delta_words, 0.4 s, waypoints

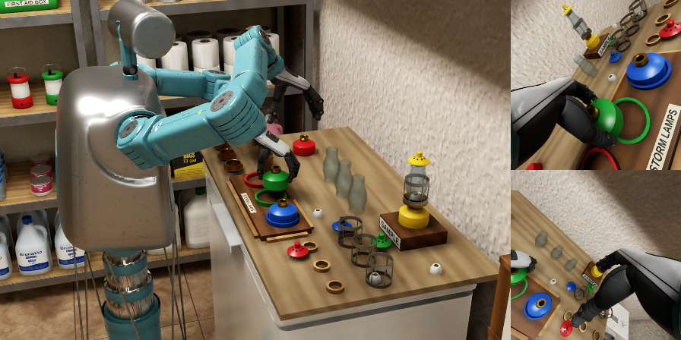R 81 610 1556, 0 100 0, 97 0 26, 96, tips 15 -12 123, 21 106 124, 4 106 125. L 43 861 1727, 0 100 1, -98 0 21, 69, tips 15 -1 125, 21 -85 125, 4 -86 125. Base. Camera 957, -1 44 90, 100 2 0

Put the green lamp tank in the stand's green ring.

R away 1 tipaway 0t500500500i500500500m500500500 L left 16 down 6 near 28 tipaway 0 close 15t501483500i500512499m500505500 B501500500
